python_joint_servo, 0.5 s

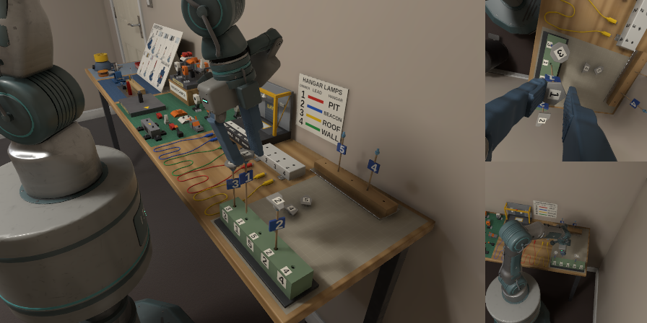R joints 26 4 132 8 32 42, 409 -160 1034, 23 -2 -97, 94 29 21, 30. Torso joints 187. Base. Camera 260 -640 1313, 22 83 -52, 96 -27 -2
arm.servo_j([0.447, 0.063, 2.301, 0.142, 0.565, 0.726])
arm.gripper.move(0.030)
torso.move(0.187)
base.move(0.000, 0.000, 0.000)

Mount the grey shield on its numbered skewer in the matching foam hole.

arm.servo_j([0.443, 0.102, 2.331, 0.149, 0.490, 0.717])
arm.gripper.move(0.000)
